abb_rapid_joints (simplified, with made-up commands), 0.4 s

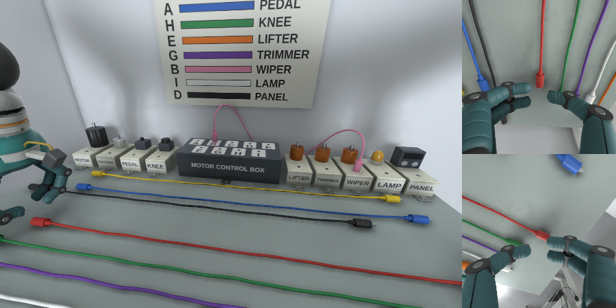R joints 96 94 -117 131 -104 56 -46, 296 -363 843, -1 -5 -100, 25 -97 5, 22, tips 0 -20 130, 12 19 131, -12 19 131. L joints 107 58 -124 93 -83 53 -145, 499 304 839, 5 17 -98, -96 28 0, 22, tips 0 20 129, 12 -19 130, -12 -19 131. Torso joints 477. Base. Head -7 25. Camera 199 -11 1063, 90 -11 -42, -12 -99 0
T_ROB_R: MoveAbsJ [95.7,94.1,-117.5,131.5,-103.7,56.3,-46.4], v10, fine, tool0;
T_ROB_R: g_MoveTo 21.9;
T_ROB_R: Set_thumb [0.0,-20.1,129.5];
T_ROB_R: Set_index [11.5,18.8,130.7];
T_ROB_R: Set_middle [-11.5,18.9,130.6];
T_ROB_L: MoveAbsJ [106.5,58.0,-124.1,92.9,-82.7,53.0,-145.2], v10, fine, tool0;
T_ROB_L: g_MoveTo 22.2;
T_ROB_L: Set_thumb [0.0,20.2,129.5];
T_ROB_L: Set_index [11.5,-19.1,130.5];
T_ROB_L: Set_middle [-11.5,-19.0,130.7];
Set_torso [477.1];
Set_base [0.0,0.0,0.0];
Set_head [-7.0,25.0];

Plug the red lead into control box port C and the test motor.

T_ROB_R: MoveAbsJ [97.5,88.0,-121.2,129.2,-105.0,57.7,-76.0], v80, fine, tool0;
T_ROB_R: g_MoveTo 22.2;
T_ROB_R: Set_thumb [0.0,-20.4,129.4];
T_ROB_R: Set_index [11.5,19.5,130.9];
T_ROB_R: Set_middle [-11.5,19.2,130.6];
T_ROB_L: MoveAbsJ [105.4,56.6,-124.2,92.6,-83.3,52.2,-144.0], v30, fine, tool0;
T_ROB_L: g_MoveTo 22.3;
T_ROB_L: Set_thumb [0.0,20.7,129.2];
T_ROB_L: Set_index [11.5,-19.2,130.4];
T_ROB_L: Set_middle [-11.5,-19.2,130.7];
Set_torso [477.9];
Set_head [-6.9,25.0];
